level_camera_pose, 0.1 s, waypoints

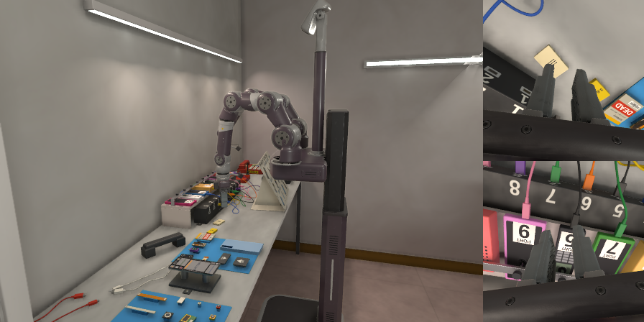R -107 422 1812, 0 100 1, 10 0 -99, 24. L -92 502 1439, 0 100 0, 20 0 -98, 24. Base. Camera 1408, 0 20 98, 100 1 0
R473606703500600501510500401024 L477625610500600500520500402024 B500500500

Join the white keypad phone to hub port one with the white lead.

R469607690500600501524500403024
